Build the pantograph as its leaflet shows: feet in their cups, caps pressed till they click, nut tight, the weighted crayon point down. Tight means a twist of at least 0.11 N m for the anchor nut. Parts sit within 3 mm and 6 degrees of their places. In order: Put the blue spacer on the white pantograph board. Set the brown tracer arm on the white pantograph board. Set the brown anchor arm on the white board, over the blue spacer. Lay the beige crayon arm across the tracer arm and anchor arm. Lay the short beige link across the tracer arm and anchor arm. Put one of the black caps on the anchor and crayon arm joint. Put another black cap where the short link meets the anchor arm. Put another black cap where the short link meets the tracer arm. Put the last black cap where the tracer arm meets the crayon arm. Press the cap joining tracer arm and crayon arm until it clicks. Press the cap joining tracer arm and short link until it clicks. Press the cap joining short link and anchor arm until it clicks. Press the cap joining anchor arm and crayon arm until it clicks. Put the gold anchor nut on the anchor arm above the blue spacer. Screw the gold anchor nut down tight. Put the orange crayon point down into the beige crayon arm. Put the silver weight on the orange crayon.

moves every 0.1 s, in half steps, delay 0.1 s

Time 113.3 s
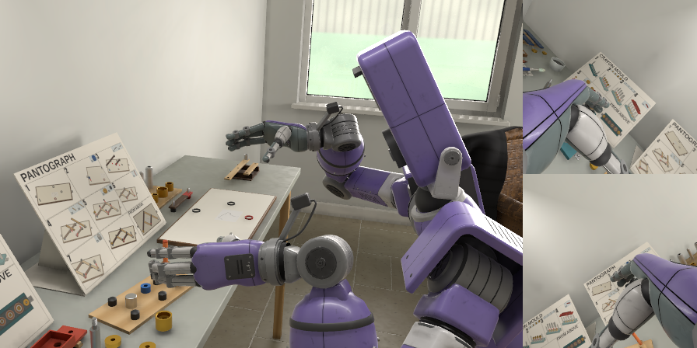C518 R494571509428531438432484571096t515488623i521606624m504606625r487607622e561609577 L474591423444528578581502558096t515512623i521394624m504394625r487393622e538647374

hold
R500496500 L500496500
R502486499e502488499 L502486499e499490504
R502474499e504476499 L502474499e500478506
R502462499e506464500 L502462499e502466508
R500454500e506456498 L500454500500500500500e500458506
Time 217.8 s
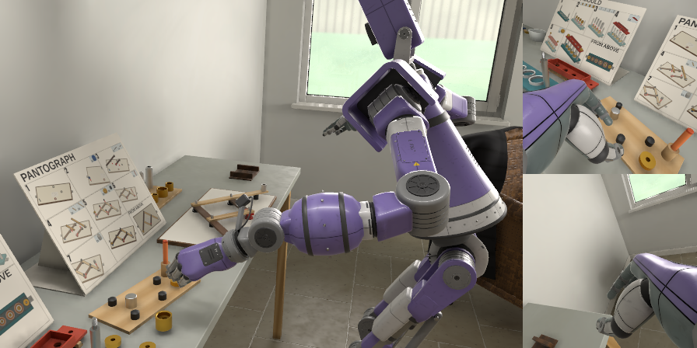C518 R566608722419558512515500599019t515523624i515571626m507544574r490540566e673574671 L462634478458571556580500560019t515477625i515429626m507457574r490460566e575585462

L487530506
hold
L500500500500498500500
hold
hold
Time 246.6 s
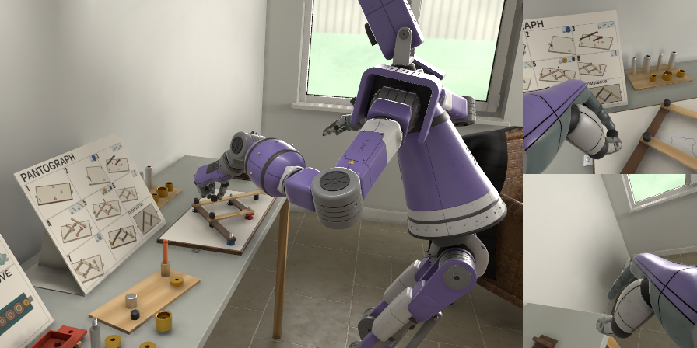C518 R566608722419558512515500599019t515523624i515571626m507544574r490540566e673574671 L474619564508589546599500483005t516468624i516441626m507455563r490457556e537589478

L547530592502532499500t501490498i502510497
L546534590500532500500t500493499i501508498
L543538587500530500500m500500501r500500501
L541542581500528500500
L534546565500522500500t501492498
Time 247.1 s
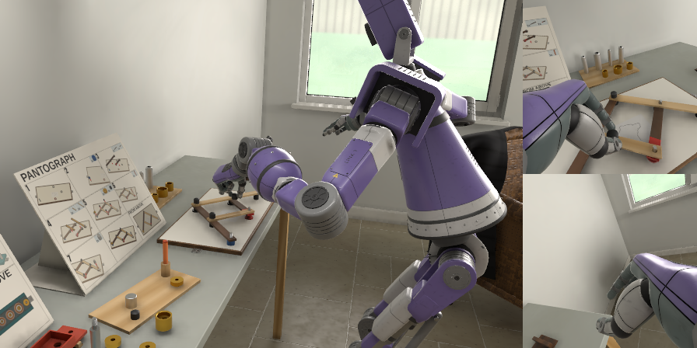C518 R566608722419558512515500599019t515523624i515571626m507544574r490540566e673574671 L486627588520588542590500457006t515469625i516441626m507455564r490457557e533601492

L526546546500514500500m500500501
L514528525502506499500
Lr500501501
L500502500500500500500
hold
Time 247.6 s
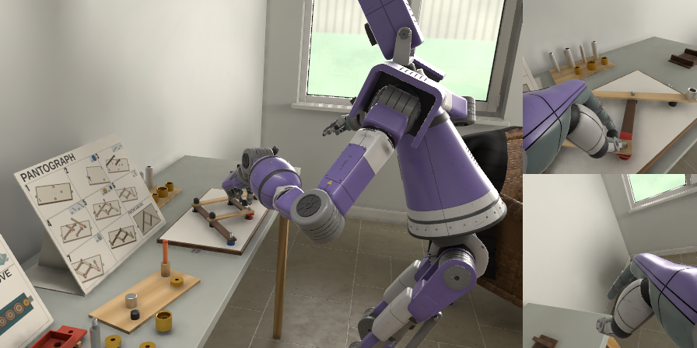C518 R566608722419558512515500599019t515523624i515571626m507544574r490540566e673574671 L491634596524588540586500449006t515469625i516441626m507455565r490458558e533605497

hold
L503500501
L506500504
L509500508
L509500508
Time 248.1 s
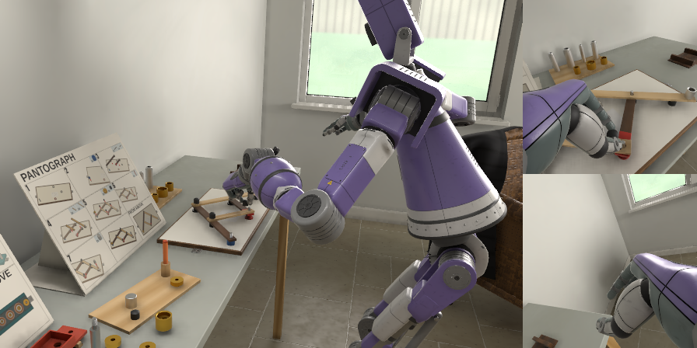C518 R566608722419558512515500599019t515523624i515571626m507544574r490540566e673574671 L492635597524588540586500449006t515469625i516441626m507455565r490458558e533606497

L509500508
L509500508
L509502508
L506506506
L503510503
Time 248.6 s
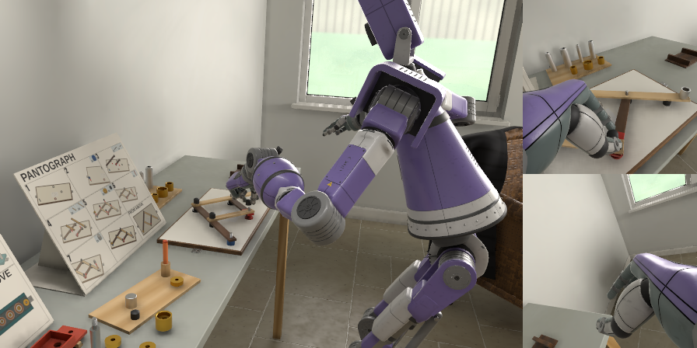C518 R566608722419558512515500599019t515523624i515571626m507544574r490540566e673574671 L494635599524588540586500449006t515469625i516441626m507455565r490458558e534607499

L500512500
L499512498
L500512500
L500512500
L500512500
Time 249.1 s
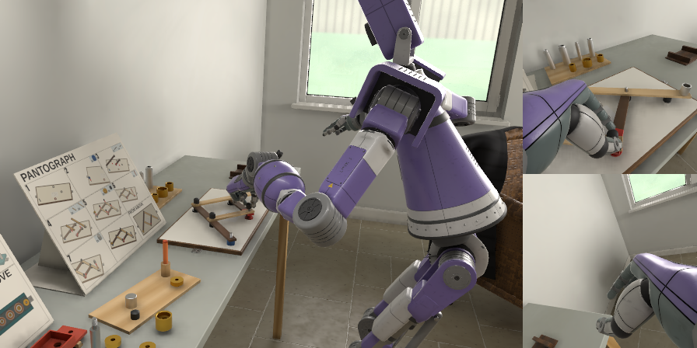C518 R566608722419558512515500599019t515523624i515571626m507544574r490540566e673574671 L494638599524588540586500449006t516469625i516441626m507455565r490458558e535608499

L500510500
L500510500
hold
L500500500t500490497i502509497r500499500
Lt499489497i502510497m500500499r500499499
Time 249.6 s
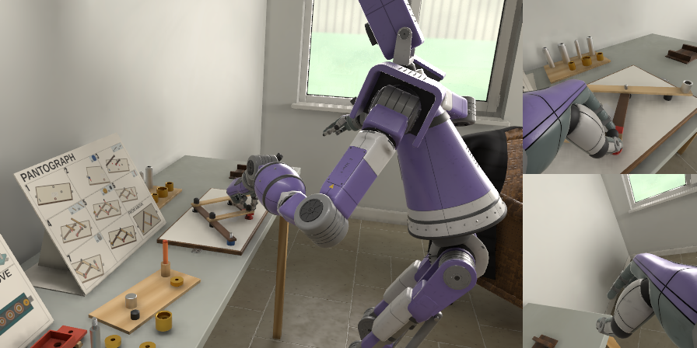C518 R567608722419558512515500599019t515523624i515571626m507544574r490540566e673574671 L494640599524588540586500449006t516469625i516441626m507455565r490458558e535608499

Lr500499498
hold
Lm500500499
hold
Lt500491497i501509497
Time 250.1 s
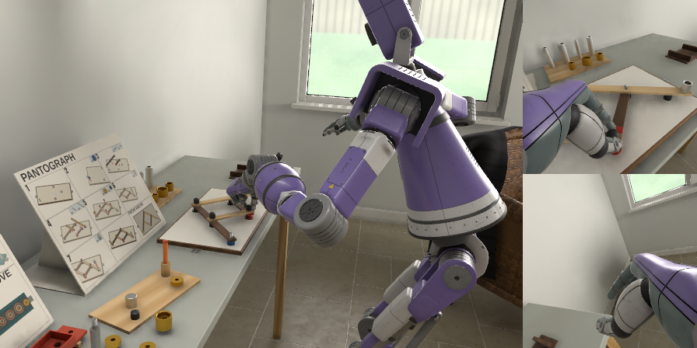C518 R566608722419558512515500599019t515523624i515571626m507544574r490540566e673574671 L494639599524588540586500449006t515469625i516441626m507455563r490457556e535608499

Lt500496499i500504499
Lt500501500i500499500
Lm500500501
Lt500501500i500498500
Lt500502500i500498500
Lt500504500i500496500
Lt500508500i499491500m500500502r500502504
Lt500505499i499492499m500503505r500503506
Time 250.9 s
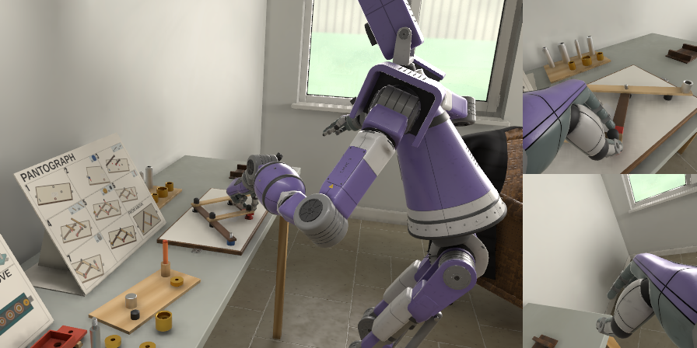C518 R566608722419558512515500599019t515523624i515571626m507544574r490540566e673574671 L494640599524588540586500449013t515473625i516437626m507455564r490457556e535608499

Lt500501499i499495499m500501504r500502507
Lt500499500m500500506r500501506
Lm499499506r500500504
Li500501500m500500502
L496480495i500501500m500500502
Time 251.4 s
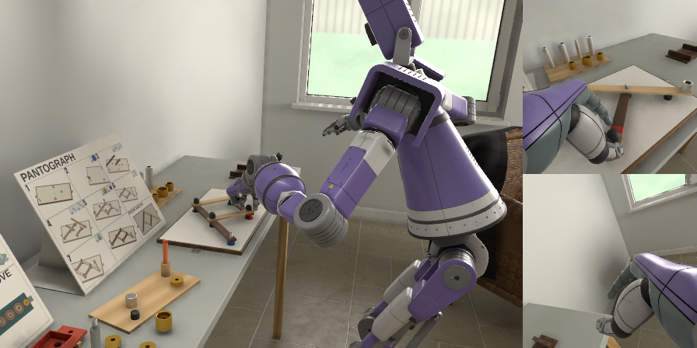C518 R566608722419558512515500599019t515523624i515571626m507544574r490540566e673574671 L494640599524588540586500449018t515476624i515430625m506456573r490460565e535608499

L491454486
L484442459500492500500m500500502
L477448430500484500500
L471458404500476500500
L470470396499474498500
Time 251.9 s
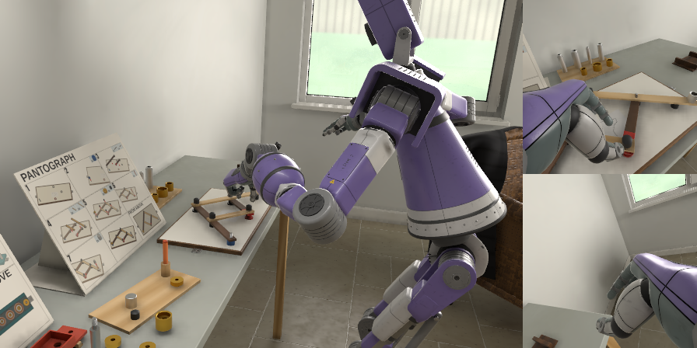C518 R566608722419558512515500599019t515523624i515571626m507544574r490540566e673574671 L490628588521588542589500455018t515476625i515430625m507457574r490460566e535600488

L468478390499472498500
L468482390500472500500
L468484389500472500500
L468488389500472500500
L467490393500474500500e536420448
